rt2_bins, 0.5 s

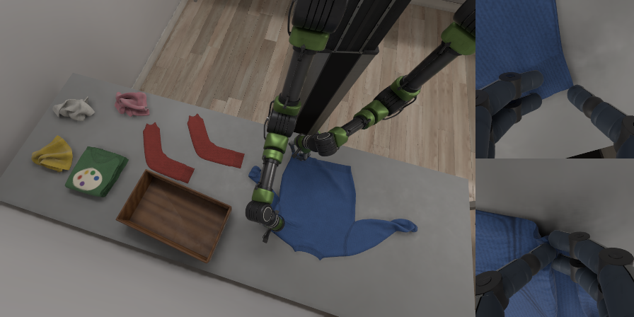R 586 -267 811, 0 0 -100, -33 -95 0, 0, tips 0 -7 144, 12 3 147, -12 2 145. L 246 -129 818, 0 0 -100, -67 -74 0, 22, tips 0 20 145, 12 -19 147, -12 -19 146. Base. Camera 653 -410 1835, -34 -1 -94, -4 100 1

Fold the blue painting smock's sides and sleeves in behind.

0 128 128 128 128 128 128 255 128 128 128 128 128 128 128 128 128 128 129 115 128 128 125 211 128 128 128 128 128 128 128 128 128 128 128 128
